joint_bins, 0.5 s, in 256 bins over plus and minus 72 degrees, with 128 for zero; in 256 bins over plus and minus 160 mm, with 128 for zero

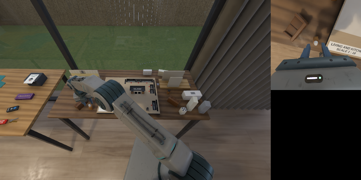R joints -68 65 4 55 -4 60 35, 300 640 85, 0 0 -100, 59 -81 0, 39. Torso joints 551. Base. Camera -4 173 777, 60 19 -78, 30 -95 0

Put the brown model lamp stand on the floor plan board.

128 136 128 126 128 122 128 91 128 128 128 128
